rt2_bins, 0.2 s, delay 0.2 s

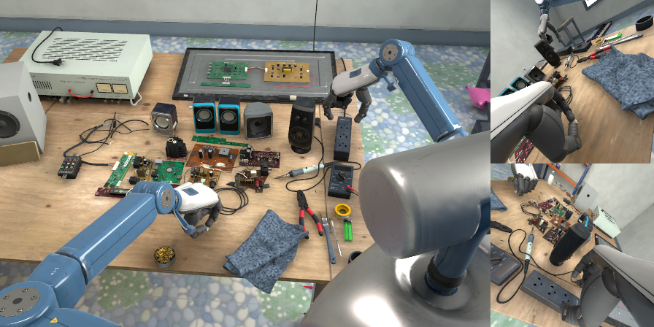R 715 -639 552, 0 0 -100, 79 62 -1, 42, tips 20 23 173, 21 111 175, 9 62 106, -14 57 94, -30 55 85. L 704 -45 462, 2 -5 -100, -17 98 -5, 0, tips 25 -51 154, 27 -77 156, 9 -64 89, -14 -60 80, -31 -59 72. Camera -48 410 1575, 55 -45 -70, -64 -77 -2

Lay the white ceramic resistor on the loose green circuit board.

0 128 128 128 128 128 128 176 128 128 128 128 128 128 128 128 128 128 128 128 128 128 128 133 127 147 127 129 133 254 128 128 128 128 128 128 128 128 129 128 128 129 128 128 128
